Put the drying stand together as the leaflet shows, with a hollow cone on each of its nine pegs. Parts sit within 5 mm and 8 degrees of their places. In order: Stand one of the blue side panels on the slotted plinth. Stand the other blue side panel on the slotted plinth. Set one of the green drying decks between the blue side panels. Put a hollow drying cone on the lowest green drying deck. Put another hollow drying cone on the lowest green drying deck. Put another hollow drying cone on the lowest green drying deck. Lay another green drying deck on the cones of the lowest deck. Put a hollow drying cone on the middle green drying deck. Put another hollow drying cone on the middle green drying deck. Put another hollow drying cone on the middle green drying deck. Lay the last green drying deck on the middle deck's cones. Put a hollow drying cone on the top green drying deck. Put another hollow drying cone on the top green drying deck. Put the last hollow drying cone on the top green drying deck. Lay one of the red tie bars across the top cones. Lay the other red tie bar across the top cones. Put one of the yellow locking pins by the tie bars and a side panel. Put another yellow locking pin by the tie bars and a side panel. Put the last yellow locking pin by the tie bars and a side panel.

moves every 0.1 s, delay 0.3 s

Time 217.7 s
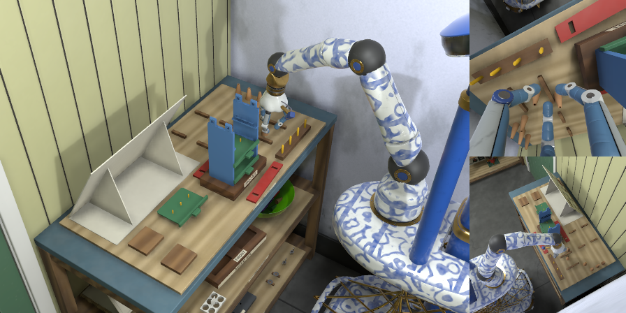C542 R531796623495600505400495495029t500477647i520512646m481511647e587694566

R497504515499503499500
R499501505
hold
hold
hold
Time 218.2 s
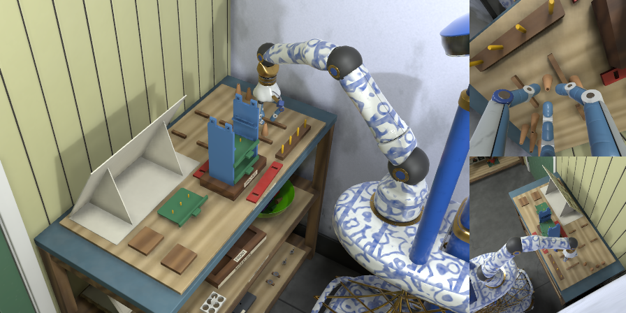C542 R529801638501600498400501506029t500477647i520512646m481511647e576708580

R500504500
R500509500
R500516501
R500519501
R500518500500500501500
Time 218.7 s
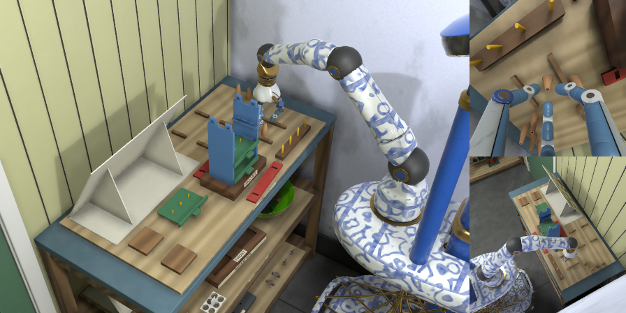C542 R529802638501600499400501506029t500477647i520512646m481511647e576708581

R500513500
R501507500
hold
hold
hold
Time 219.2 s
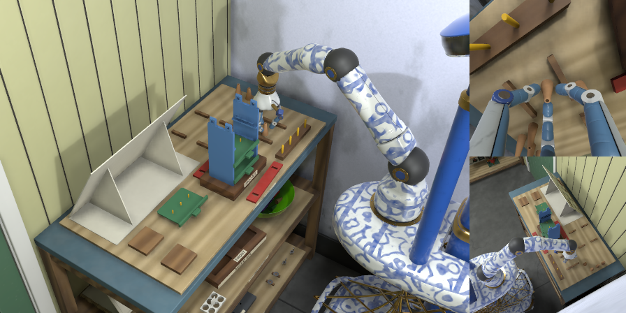C542 R529810639500600499400500505029t500477647i520512646m481511647e575710582

Rt500506499i496498500m504497500
hold
Rt500505500i496498500m504497500
Rt500504500i496497500m505498500
Rt500504500i496497500m505498500
Rt500505500i496497500m505498500
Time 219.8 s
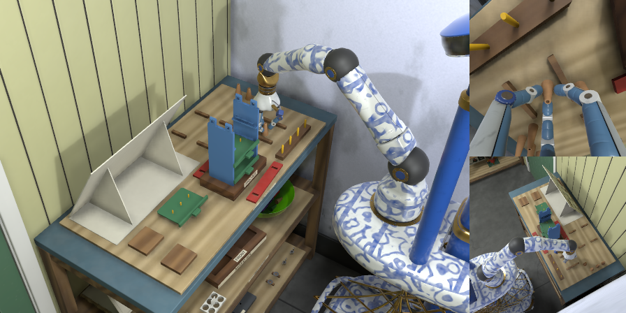C542 R529810639500600499400500505021t500483646i517510646m484509647e575710582

Rt500505500i496498500m505497500
Rt500502499i497498498m504498498
Rt500504497i493496496m507495495
hold
R500496500t500505497m506496496
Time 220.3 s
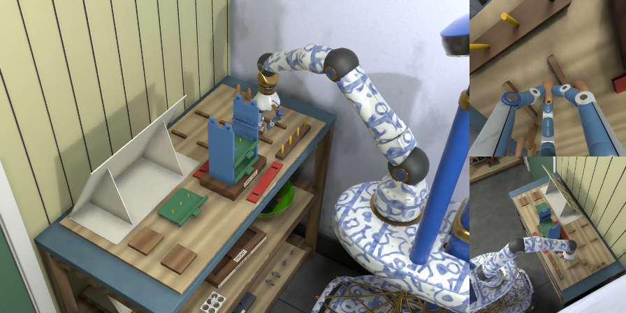C542 R529810639500600499400500506013t500487647i513508647m488507648e575710582

R500489500m506497497
R503481495
R507474487501500499500e508483483
R513472476e513475475
R518474466502499498500e519471469
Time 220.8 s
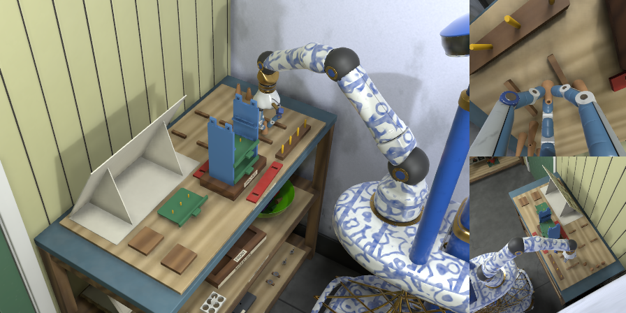C542 R529807639500600499400500506012t500487646i513507646m489507646e575710582

R523475460502499498500e525469466
R523476457502500498500
R519476455502500498500
R513476453503500497500
R504477452503500496500
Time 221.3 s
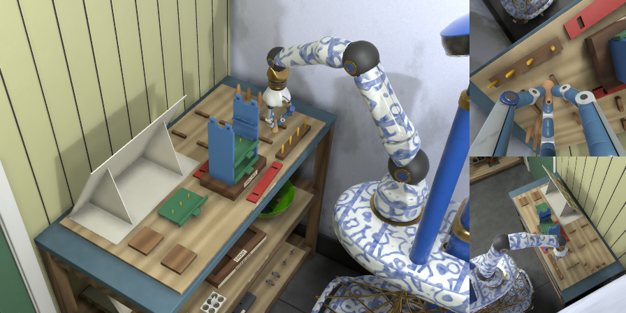C542 R537793623502600503400501505012t500487646i513507646m489507646e584697569

R496478452503500496500
R489480452504500496500
R484480451504500496500
R479482453504501496500
R473484457505501496500
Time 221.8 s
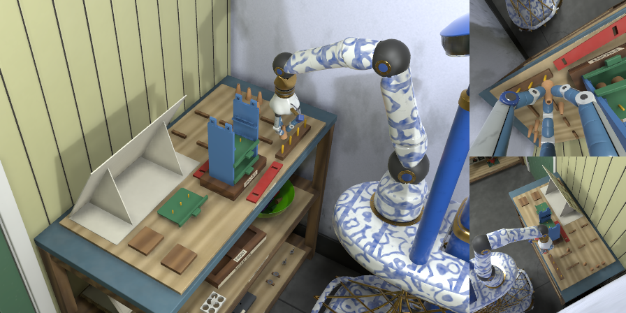C542 R540781597507599510400506505012t500487646i513507646m489507646e599686551

R469489469504500496500
R467494487
R467499505501500499500
R467501516
R467503521t500504498i493497496m505495497
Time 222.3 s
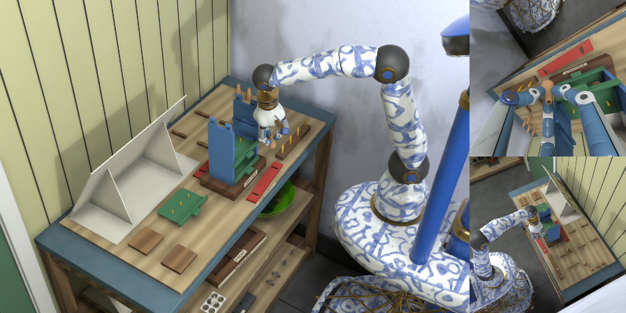C542 R528774579513598518401512506012t500487646i513507646m489507646e596687546

R466503523
R470503521
R477502516
R486501510
hold
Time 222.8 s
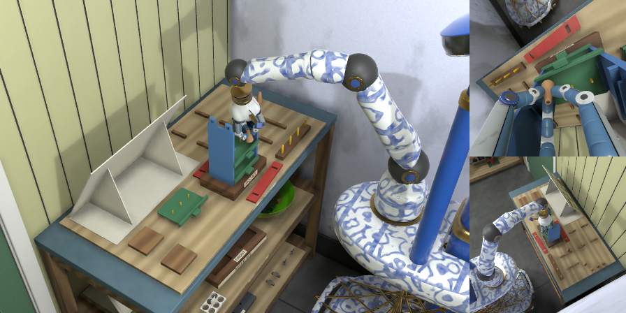C542 R509775589514597518401513507012t500486646i513507646m488506646e576697551

hold
hold
hold
hold
R500501500t500505498i494497498m506497497
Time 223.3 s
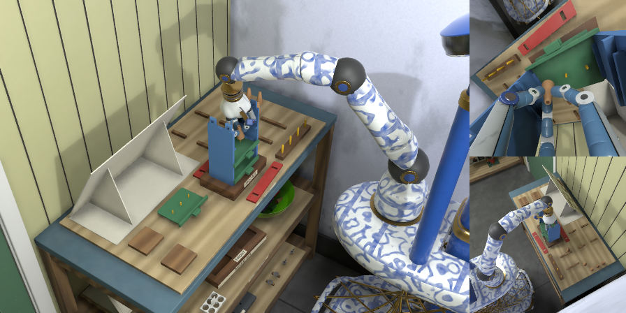C542 R505775592513597518401512507012t500486646i513507646m488506646e573700553

R500502499
R500503499
R500504500
R500506501
R500507501
R500506501
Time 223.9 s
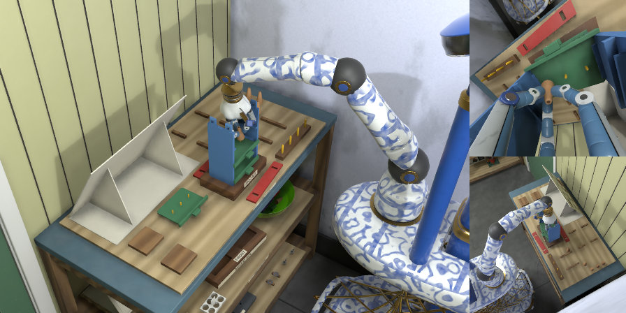C542 R505776592513597518401512507012t500487646i513507647m488506646e573700553

R500505500
hold
hold
hold
Rt500502499i497498498m503498499
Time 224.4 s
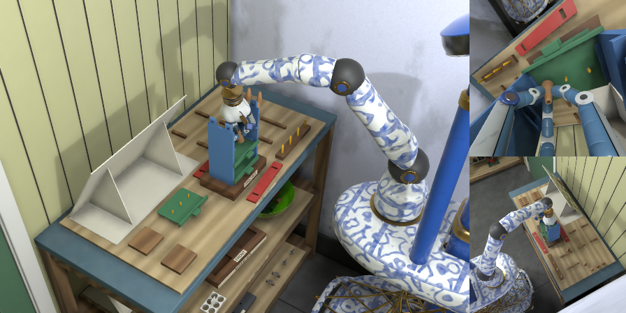C542 R505779592513597518401512507012t500487646i513507647m488506646e572700553

Rt500501500i499500500m501500500
Rt500499500i501501500m499500500
Rt500498500i501501500m499501500
Rt500497500i502501500m498501500
Rt500497500i502501500m497501500
Ri502501500m497502500
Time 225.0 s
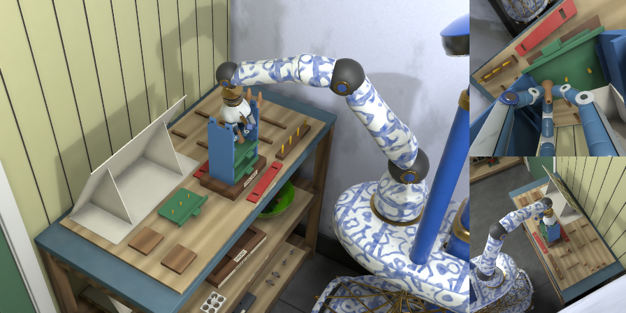C542 R505779592513597518401512506014t500485647i514508647m487507647e572700553

Rt500498500
hold
hold
hold
hold
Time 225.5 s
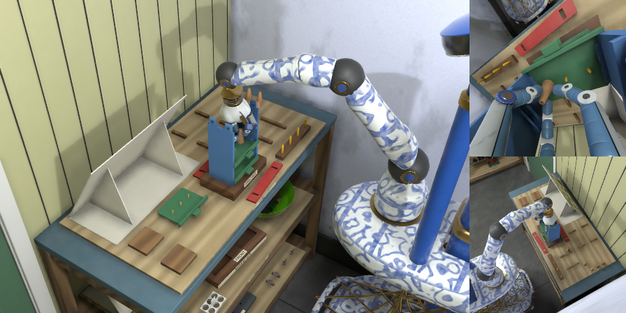C542 R505779592513597518401512506021t500482647i516509647m484509647e572700553

R500494500t500496500i504502500m496502500
R500487500
R502478499i503502500
R505474497
R515475491
R525480484
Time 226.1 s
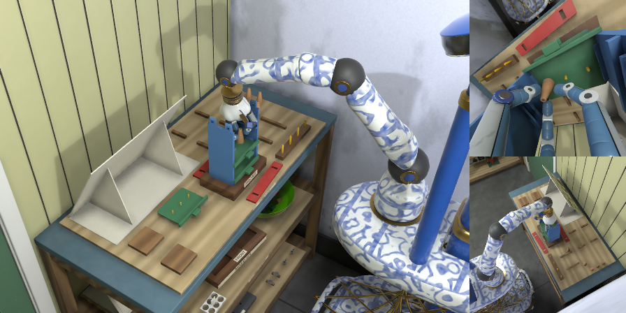C542 R505777592513597518401512506027t500478647i519510647m481511647e572700553

R536487476
R543493473500499499500
R545493480498495499500
R542490493496491500500
R534486516494483500500
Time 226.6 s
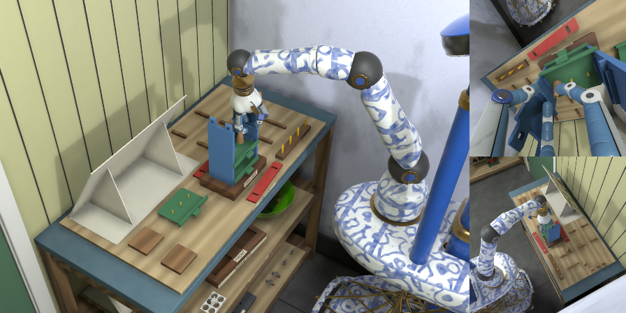C542 R517766584513597519401512506030t500477647i520511647m480511647e589690548

R526486535493476500500
R511500545493476500500
R498515547494478501500
R489527546495481501500
R487531546495482501500
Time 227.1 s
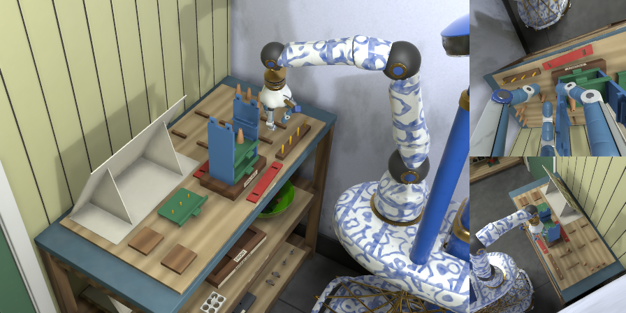C542 R534761587508599514402510482030t500477647i520511647m480511647e603684548

R484534543496485501500
R480537540497487501500
R478539535498490501500e466525526
R476540532498492501500
R475541531499492501500
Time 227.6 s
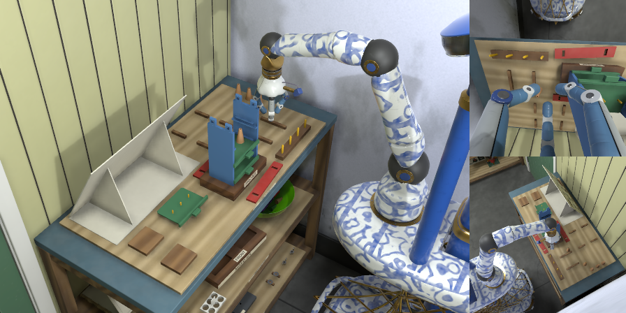C542 R529773610503600504414505450030t500477647i520511647m480511647e590690559

R476540530499493502500
R480534525499494502500
R486524518499496501500
R492513509500498501500
R496505503
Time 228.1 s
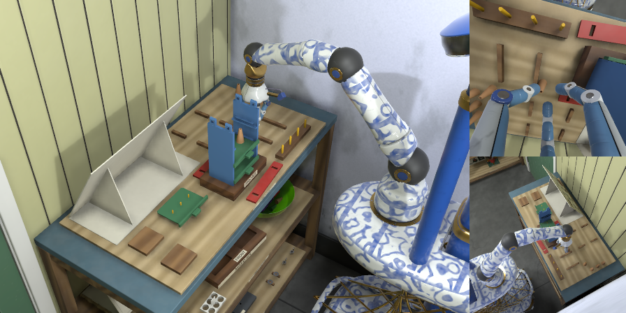C542 R518794627502600500423502436030t500477647i520511647m480511647e574706575

hold
hold
hold
R500504500
R500509500
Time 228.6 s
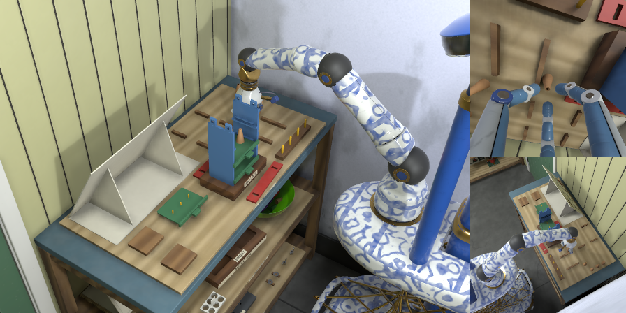C542 R514800632501600499425500433030t500477647i520511647m480511647e570713580

R500515500
R500518500
R500517500
R500513501
R500507500
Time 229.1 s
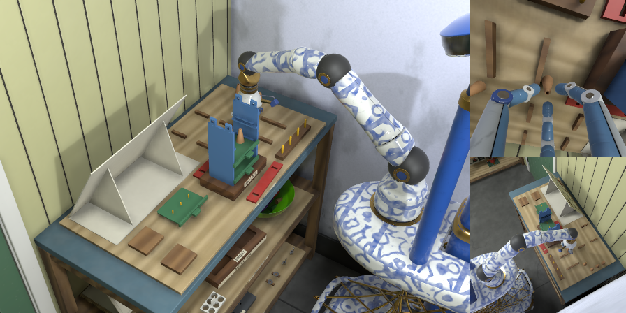C542 R514806632501600499425500433030t500477647i520511647m480511647e569714580

R501502500
hold
hold
Rt500503500i497498500m503498500
Rt500505500i495497500m505497500
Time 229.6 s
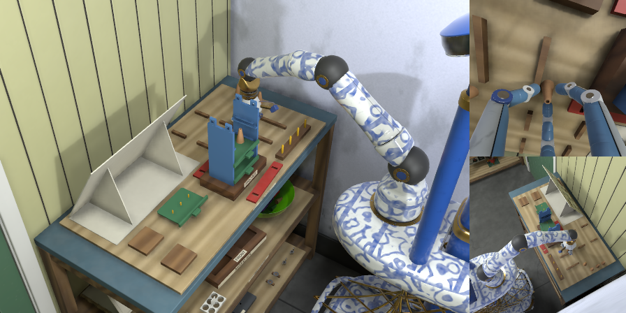C542 R514810632501600499425500433030t500477647i520511647m480511647e568715581

Rt500505500m505497500
Rt500505500i495497500m506497500
Rt500505500i495497500m506497500
Rt500505500i495497500m506497500
Rt500505500i495497499m506497499
Rt500502499i496498498m504498498
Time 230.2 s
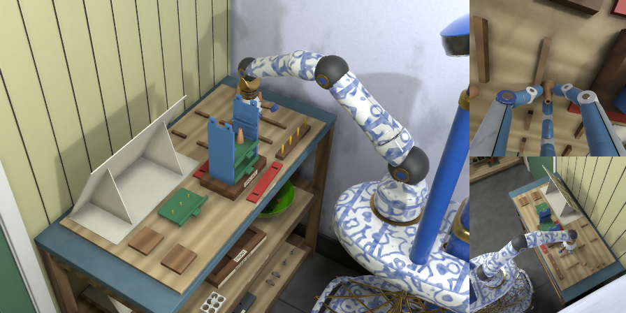C542 R514810632501600499425500433018t500483647i515509647m485508647e568715581

Rt500505497i492495495m508495495
hold
R500499500i492496496
R500492500m507496496
R500483499500499500500i493497496
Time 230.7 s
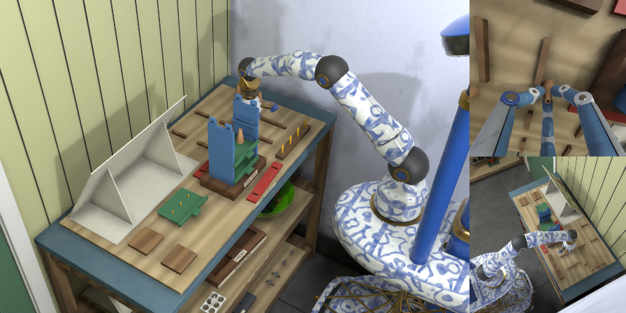C542 R514810632501600499425500433011t500486647i512506647m489506647e568715581

R502472494
R504462489499499501500
R507455482499498501500
R509453477499498501500
R510452474498498501500
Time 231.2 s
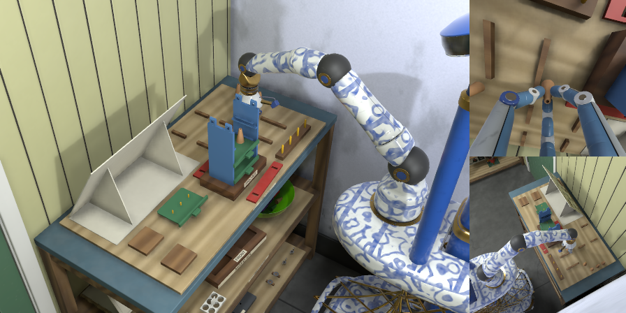C542 R514803631501600499426500433011t500486647i512506647m489506647e570713580

R510451474498498500500
R510451475498498500500
R510451475498497501500
R510451474497497501500
R510451474
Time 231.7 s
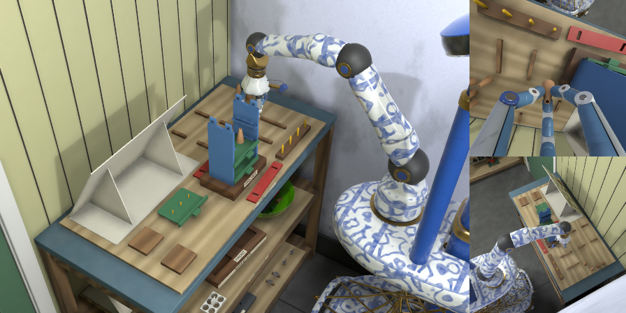C542 R518779620498600498428497431011t500486647i512506646m489506647e581699570

R510451474498498500500
R510451473498497501500
R506454473497497501500
R499458472497497501500
R483472472496495502500
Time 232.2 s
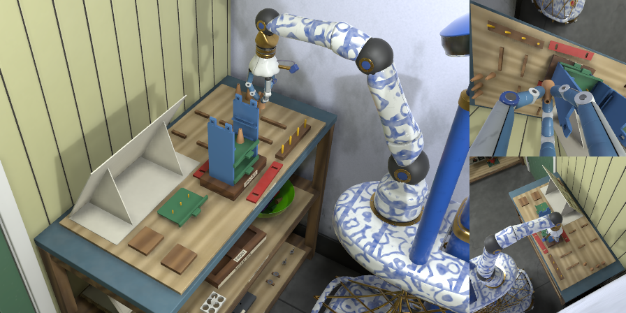C542 R524751605496600495431494428011t500486647i512506646m489506647e594690560

R468488472495494503500
R458503475495494503500
R455513480496494503500e468517504
R458525490497495503500
R461535499497497502500
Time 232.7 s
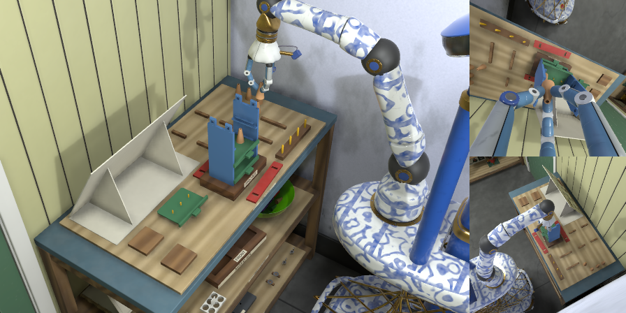C542 R518736592493599490437488424011t500486647i512506646m489506647e592690559

R464541505498498502500
R464543507498498502500
R464544506499498502500
R465544507499498502500
R470541505499499502500
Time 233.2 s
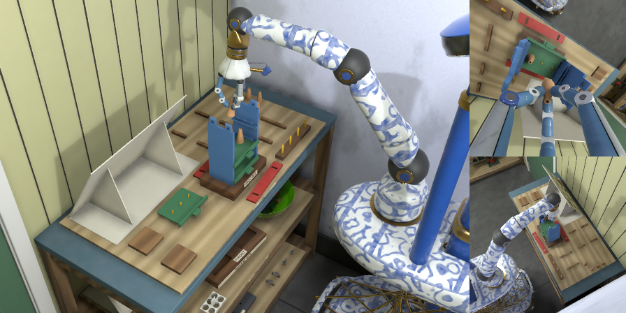C542 R496752588491598483443481420011t500486647i512506646m489506647e572703564

R477536502499499502500
R497524493
R517513485
R532504480
R534502479500500501500
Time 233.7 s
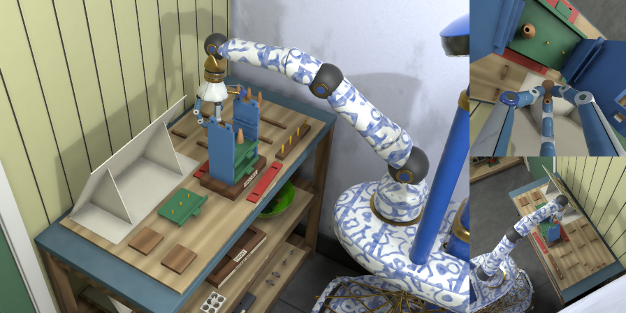C542 R481771590490598481446479419011t500486647i512506646m489506647e562715568

R528501482t500506497i493498497m507495496
R521501487
R511501493
hold
hold
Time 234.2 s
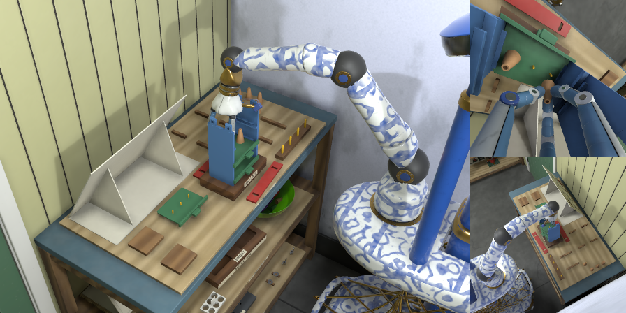C542 R494775580488597481447478419011t500486646i512506646m489506647e576700562

hold
hold
R500500501
R500502501
R500504501
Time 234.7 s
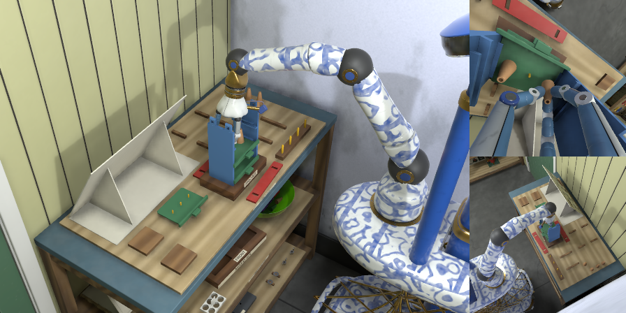C542 R497775579489598481447478418011t500486646i512507647m489506647e578698560

R500505501
R499506500
R498506500
R499506500
R501505500
Ri494496497
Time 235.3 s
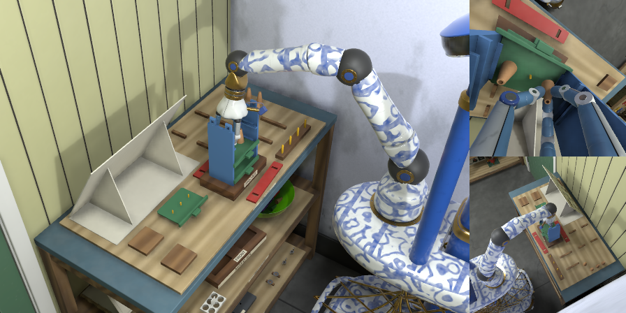C542 R497777579489598481446478418011t500486646i512507647m489506647e577698561

hold
hold
Rt500503499i497498499m504498498
Rt500501500i500501500m500500501
Rt500499500i500501500m499500500
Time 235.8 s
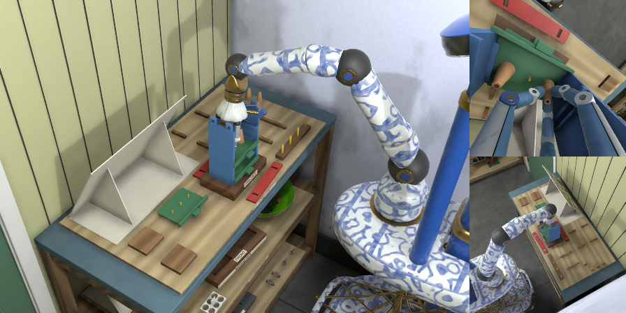C542 R497779579489597481447478418011t500486646i512507647m489506647e577698561

Rt500498500i501501500m498501500
Rt500498499i502501499m498501499
Rt500497499i503501499m498501499
Ri503502500m496502500
Rt500498501m497502500
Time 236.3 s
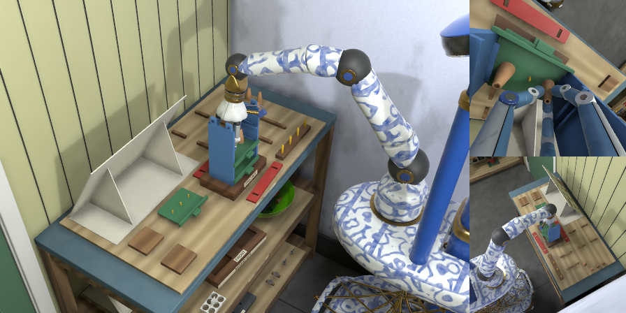C542 R497779579489598481447478418015t500484647i514508647m487507647e577698561

Rt500499501
hold
hold
R500494500t500496500i503502500m497502500
R500487500
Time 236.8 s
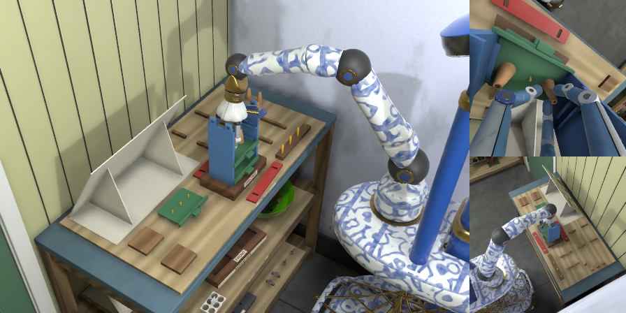C542 R497779579489598481447478418022t500481647i516510647m484509647e577698561

R501479500
R503475498
R512476492i501500500
R522479485
R534487478
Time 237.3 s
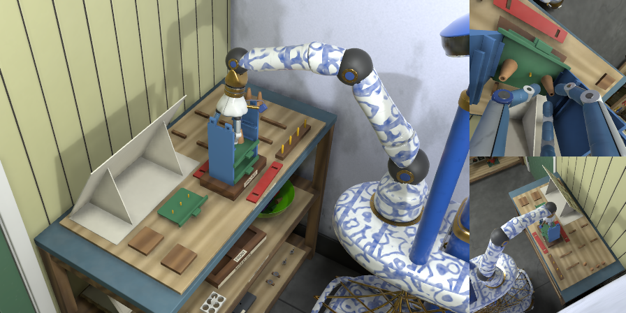C542 R497773579489598481446478418029t500477647i519511647m481511647e578698561

R541493474
R543497478500501499500
R543499489501502499500
R540501510502505499500
R537501529503507499500
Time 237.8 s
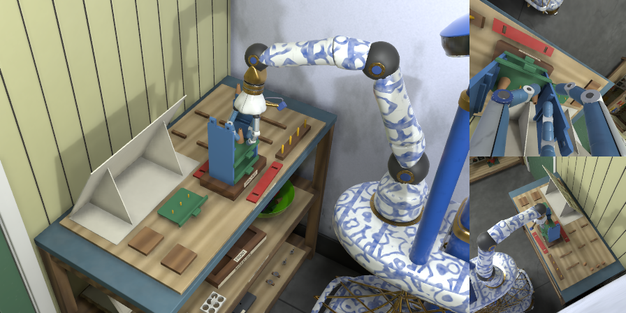C542 R512766569488597481447478419029t500477647i520511647m480511647e592689554

R534502539504508498500
R534503543505509498500
R528505543504509499500
R519508545504508499500
R506514547504507499500
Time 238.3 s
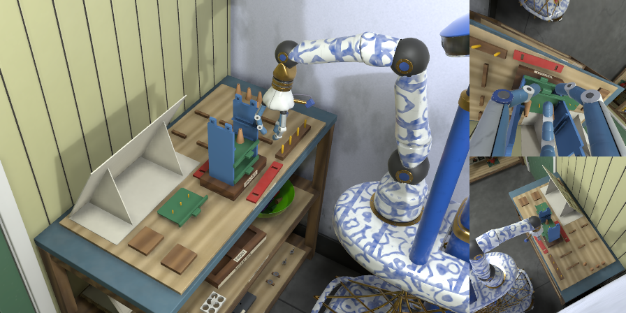C542 R532766579487598487438482424030t500477647i520511647m480511647e608684550

R496518549504507499500
R491520549504506499500
R489520549504506499500
R489521550504506500500e469514523
R489521550504506500500
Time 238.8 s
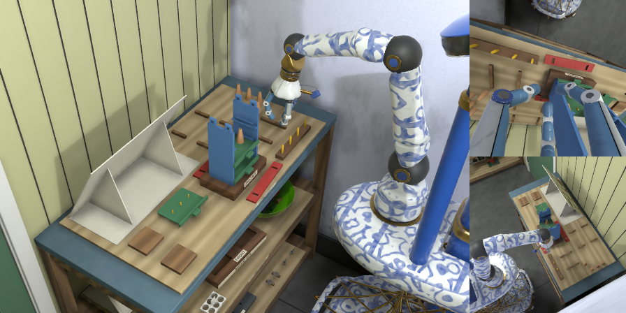C542 R537773604487599495428487432030t500477647i520511647m480511647e605685555

R489521549504506500500
R489521549504507500500
R489520550504507501500
R489520549504506501500
R489520549504506500500
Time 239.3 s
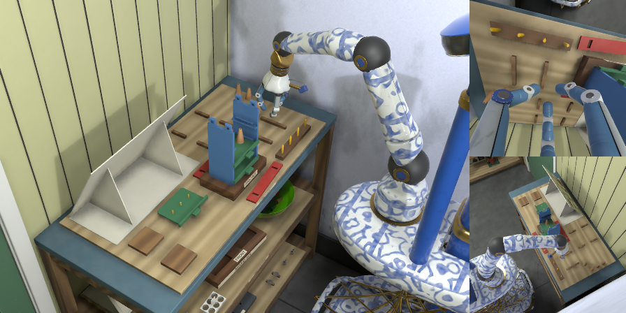C542 R532783629489599502421492440030t500477647i520511647m480511647e590693568

R489521550504506500500
R489521549504506501500
R489520547504506501500
R491517540504505501500
R493512529503504500500
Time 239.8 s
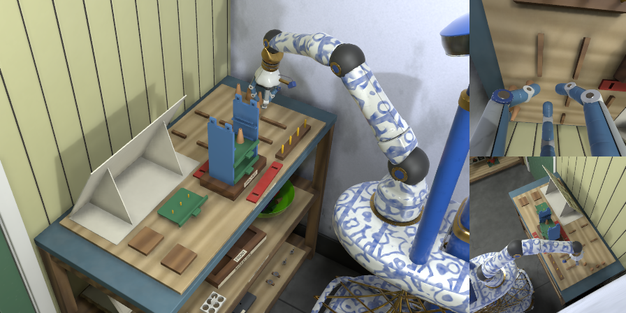C542 R527794655490599508414496448030t500477647i520511647m480511647e579708584

R496506515
R498502505
R499499500501500501500
hold
hold
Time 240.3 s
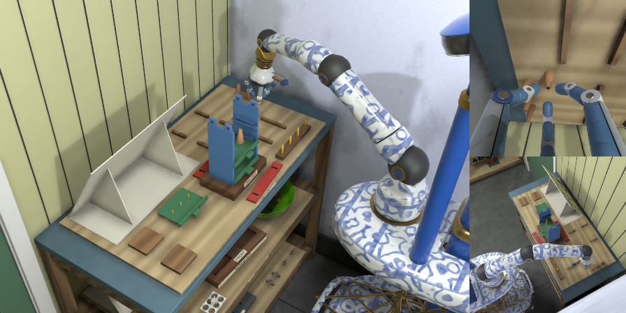C542 R523801670491599512411498454030t500477647i520511647m480511647e574724596

R500500500
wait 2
R500505500
R500510501
R500516501
R500519501
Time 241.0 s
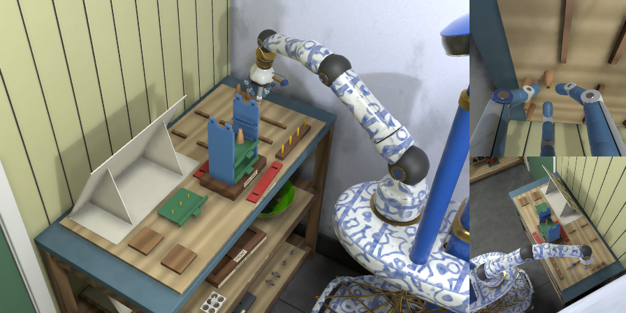C542 R523801670490599513411497454030t500477647i520511647m480511647e574724595

R500517500
R500513500
R500506500
R500502500
hold
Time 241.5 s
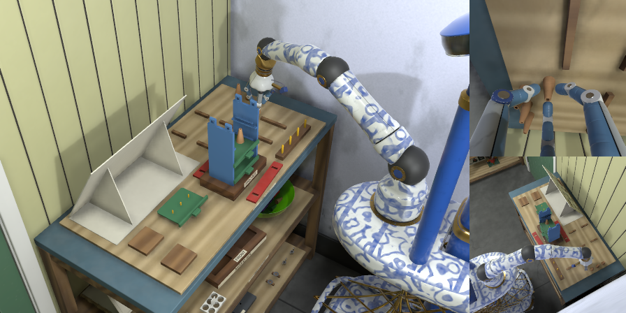C542 R523809671491599513411497454030t500477647i520511647m480511647e573726597

hold
Rt500503500i497499500m503498500
Rt500505500i495497500m505497500
Rt500505500m505497500
Rt500505500i495497500m505497500
Rt500505500i495497500m505497500
Rt500505500i495497500m505497500
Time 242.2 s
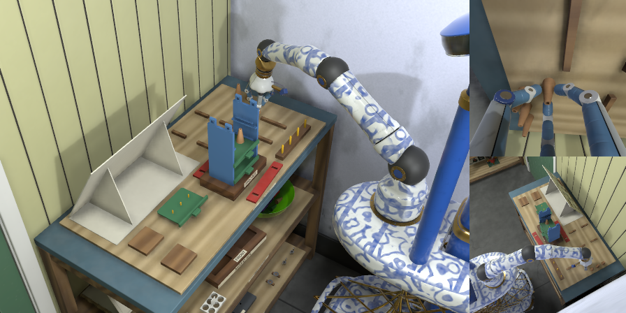C542 R523810671490599513411497454022t500481647i517510647m483510647e573727597

Ri497498500m506497500
Rt500503498i496498497m505497497
Rt500506496i492495494m508495494
Ri492495495
R500499500t500504498i494497497m505497497
